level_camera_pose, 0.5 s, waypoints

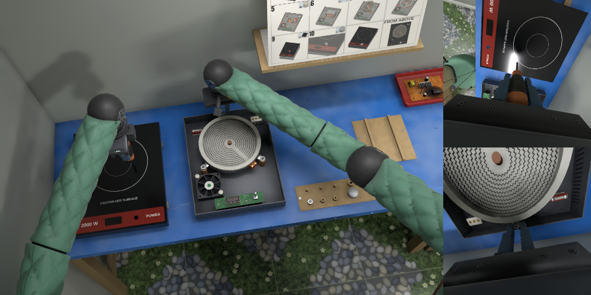R -57 1340 833, 3 100 1, -99 3 -15, 14. L -322 1169 603, 0 100 0, -14 0 99, 29. Base. Camera 1415, -4 89 46, 100 5 0
R486835458503600501401503485014 L419792401500600500486500599029 B500500500

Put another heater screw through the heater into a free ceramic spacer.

R483830458527596504405527487014 L419792401500600500486500599000
